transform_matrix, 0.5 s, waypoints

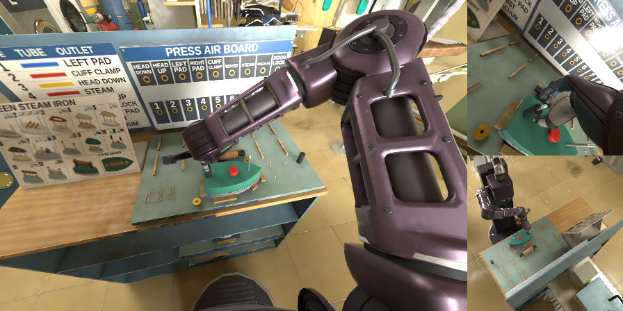R 449 44 150, 0 0 -100, 100 9 0, 32, tips 12 17 105, 20 61 106, 5 62 106, -8 35 49, -18 34 44. Base. Head -6 47. Camera 131 -10 521, 68 -7 -73, -10 -99 0
matrix: -0.085 0.996 0.002 0.449 0.996 0.085 0.001 0.044 0.000 0.002 -1.000 0.150; gripper: 0.032; thumb: 0.012 0.017 0.105; index: 0.020 0.061 0.106; middle: 0.005 0.062 0.106; ring: -0.008 0.035 0.049; little: -0.018 0.034 0.044
base: 0.000 0.000 0.000
head: -0.105 0.821

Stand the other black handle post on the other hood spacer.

matrix: -0.085 0.996 0.002 0.449 0.996 0.085 0.001 0.043 0.001 0.002 -1.000 0.181; index: 0.020 0.062 0.105; middle: 0.006 0.062 0.105; ring: -0.008 0.034 0.055; little: -0.018 0.033 0.049
